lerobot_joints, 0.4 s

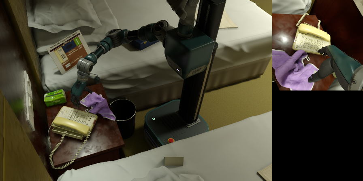R joints 53 51 -57 95 59 -71 17, 571 -212 95, -20 -10 -98, 92 34 -22, 96, tips 15 -10 123, 21 104 125, 4 104 125, -12 104 122, -28 103 103. Torso joints 440. Base. Camera 791 814 1212, -34 -60 -72, -87 49 -1
{"j1.pos": 53.1, "j2.pos": 50.7, "j3.pos": -57.0, "j4.pos": 95.1, "j5.pos": 59.4, "j6.pos": -71.3, "j7.pos": 17.1, "grip.pos": 100, "thumb_x.pos": 15.0, "thumb_y.pos": -10.2, "thumb_z.pos": 123.4, "index_x.pos": 21.2, "index_y.pos": 104.0, "index_z.pos": 124.8, "middle_x.pos": 4.3, "middle_y.pos": 104.3, "middle_z.pos": 125.2, "ring_x.pos": -12.5, "ring_y.pos": 104.5, "ring_z.pos": 121.6, "little_x.pos": -28.0, "little_y.pos": 103.0, "little_z.pos": 103.1, "t1.pos": 440.4, "forward.pos": 0.0, "left.pos": 0.0, "turn_left.pos": 0.0}

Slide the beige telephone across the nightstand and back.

{"j1.pos": 53.2, "j2.pos": 50.9, "j3.pos": -57.1, "j4.pos": 94.4, "j5.pos": 53.1, "j6.pos": -73.5, "j7.pos": 34.0, "grip.pos": 100, "thumb_x.pos": 15.0, "thumb_y.pos": -10.3, "thumb_z.pos": 123.3, "index_x.pos": 21.2, "index_y.pos": 104.1, "index_z.pos": 125.2, "middle_x.pos": 4.2, "middle_y.pos": 104.8, "middle_z.pos": 125.3, "ring_x.pos": -12.4, "ring_y.pos": 104.7, "ring_z.pos": 121.5, "little_x.pos": -28.0, "little_y.pos": 102.5, "little_z.pos": 103.5, "t1.pos": 440.5, "forward.pos": 0.0, "left.pos": -0.1, "turn_left.pos": 0.0}
